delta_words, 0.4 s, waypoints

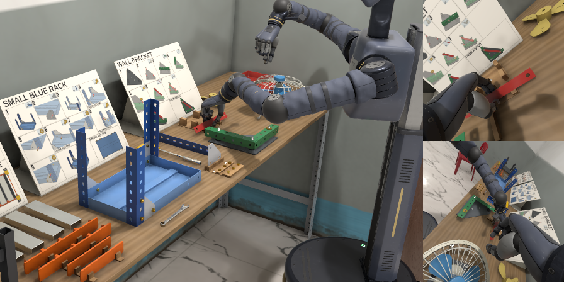R 257 585 2217, 0 100 -1, -58 0 -82, 7, tips 15 31 124, 15 63 125, 6 43 74, -10 40 66, -21 39 59. L 48 815 2090, -2 100 2, 85 3 -53, 6, tips 16 -39 121, 23 -60 124, 6 -60 123, -10 -40 63, -21 -39 57. Base. Camera 1638, 2 39 92, 100 -5 0

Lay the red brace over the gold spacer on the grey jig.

R right 0t500500500i500499500m500500500r500500500l500500500 L up 4 close 6t501495499i500503500m500502500r500500496l500500496 B500500500
